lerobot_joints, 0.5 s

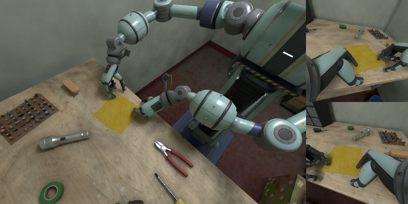R joints 44 77 -53 85 106 -47 6, 538 -451 21, -10 47 -88, 99 -1 -12, 27, tips 15 18 125, 15 75 126, 6 44 74, -10 40 66. L joints 69 -13 -91 70 30 -54 120, 515 -327 21, -5 -68 -73, -99 -7 13, 27, tips 15 -18 124, 15 -76 125, 6 -43 74, -10 -41 66. Torso joints 409. Camera 761 -71 583, -45 -33 -83, -69 71 9
{"right_j1.pos": 44.1, "right_j2.pos": 76.6, "right_j3.pos": -53.0, "right_j4.pos": 85.4, "right_j5.pos": 105.8, "right_j6.pos": -47.4, "right_j7.pos": 6.2, "right_grip.pos": 28, "right_thumb_x.pos": 15.1, "right_thumb_y.pos": 18.0, "right_thumb_z.pos": 124.6, "right_index_x.pos": 15.1, "right_index_y.pos": 75.5, "right_index_z.pos": 125.5, "right_middle_x.pos": 6.4, "right_middle_y.pos": 43.5, "right_middle_z.pos": 74.3, "right_ring_x.pos": -10.3, "right_ring_y.pos": 40.1, "right_ring_z.pos": 66.0, "left_j1.pos": 69.3, "left_j2.pos": -13.5, "left_j3.pos": -91.3, "left_j4.pos": 70.3, "left_j5.pos": 30.2, "left_j6.pos": -54.0, "left_j7.pos": 120.2, "left_grip.pos": 28, "left_thumb_x.pos": 15.1, "left_thumb_y.pos": -18.1, "left_thumb_z.pos": 124.3, "left_index_x.pos": 15.3, "left_index_y.pos": -75.8, "left_index_z.pos": 125.3, "left_middle_x.pos": 6.0, "left_middle_y.pos": -43.4, "left_middle_z.pos": 74.4, "left_ring_x.pos": -9.8, "left_ring_y.pos": -40.7, "left_ring_z.pos": 66.3, "t1.pos": 408.7}

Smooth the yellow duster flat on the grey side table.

{"right_j1.pos": 43.3, "right_j2.pos": 75.8, "right_j3.pos": -53.0, "right_j4.pos": 84.4, "right_j5.pos": 106.0, "right_j6.pos": -46.7, "right_j7.pos": 5.2, "right_grip.pos": 28, "right_thumb_x.pos": 14.8, "right_thumb_y.pos": 18.2, "right_thumb_z.pos": 124.7, "right_index_x.pos": 15.0, "right_index_y.pos": 75.7, "right_index_z.pos": 125.5, "right_middle_x.pos": 5.7, "right_middle_y.pos": 43.5, "right_middle_z.pos": 74.0, "right_ring_x.pos": -10.2, "right_ring_y.pos": 40.1, "right_ring_z.pos": 65.8, "left_j1.pos": 68.3, "left_j2.pos": -13.9, "left_j3.pos": -91.6, "left_j4.pos": 68.9, "left_j5.pos": 29.5, "left_j6.pos": -53.0, "left_j7.pos": 120.0, "left_grip.pos": 28, "left_thumb_x.pos": 14.8, "left_thumb_y.pos": -18.2, "left_thumb_z.pos": 124.5, "left_index_x.pos": 15.1, "left_index_y.pos": -75.3, "left_index_z.pos": 125.3, "left_middle_x.pos": 5.8, "left_middle_y.pos": -43.4, "left_middle_z.pos": 74.3, "left_ring_x.pos": -9.8, "left_ring_y.pos": -40.7, "left_ring_z.pos": 66.4, "t1.pos": 408.5}
